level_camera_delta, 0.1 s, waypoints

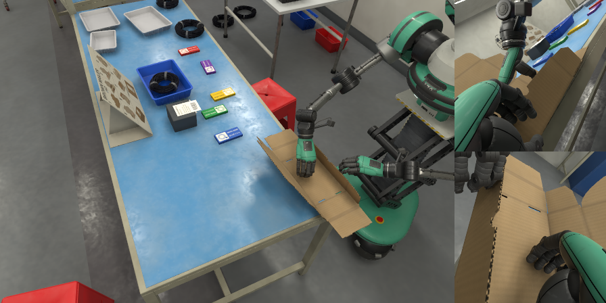R 341 1027 795, 0 100 0, 6 0 -100, 57, tips 12 11 124, 21 84 125, 4 82 125, -12 84 121, -27 86 109. L 500 999 758, -47 86 20, 80 51 -32, 26, tips 16 -33 122, 21 -71 125, 4 -77 124, -12 -81 121, -25 -79 109. Base. Camera 1794, 1 76 65, 100 -1 0

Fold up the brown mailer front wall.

R501514504500500499498t503501501i500497500m500500500r500500501l500500500 L466505487490494472516t499515503i500496501m500502501r500505500l497501500 B500500500
